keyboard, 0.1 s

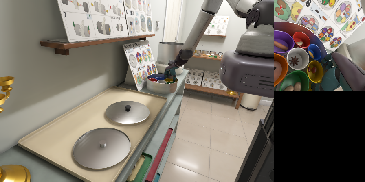R 249 356 1032, 14 99 10, -57 0 82, 36, tips 15 12 124, 14 81 125, 6 44 64, -9 41 57, -22 41 51. Base. Camera 400, 2 40 92, 100 -4 0

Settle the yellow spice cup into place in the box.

> z8 thumb 0 -3 0 index 0 3 0 middle 0 -1 5 ring -1 0 3 little 0 0 3
